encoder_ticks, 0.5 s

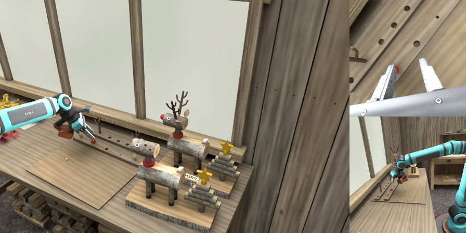R joints -10 -11 113 -26 57 -121, 628 21 113, 42 -29 -86, -61 -79 -3, 42. Base. Camera -168 -979 930, 73 47 -50, 55 -84 1
1930,1926,3338,1755,2698,672,42,0,0,2048

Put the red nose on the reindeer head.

1891,1943,3354,1772,2656,600,42,0,0,2048
